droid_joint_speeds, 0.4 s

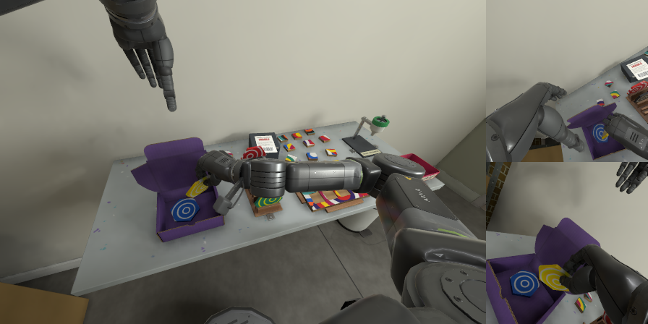R joints 66 49 -72 134 23 -59 64, 445 -58 154, 38 27 -88, 78 42 47, 3, tips 16 39 124, 20 57 126, 5 56 125, -13 53 122, -27 52 109. L joints 124 12 -82 84 -96 96 -108, 476 -25 398, 0 0 -100, -100 0 0, 96, tips 15 12 123, 21 -106 124, 4 -106 125, -13 -107 122, -28 -104 102. Torso joints 290. Base. Camera 92 -32 545, 67 -27 -69, -36 -93 1

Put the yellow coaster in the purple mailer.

[-0.14, -0.20, -0.08, -0.27, -0.35, 0.62, -0.18, 1.00, 0.000, 0.000, 0.000, 0.000, 0.000, 0.000, 0.000, 0.000, 0.000, 0.000, 0.000, 0.000, 0.000, 0.000, 0.000, 0.00, 0.00, 0.00, 0.00, 0.00, 0.00, 0.00, 0.00, 0.000, 0.000, 0.000, 0.000, 0.000, 0.000, 0.000, 0.000, 0.000, 0.000, 0.000, 0.000, 0.000, 0.000, 0.000, -0.001, 0.000, 0.000, 0.000]
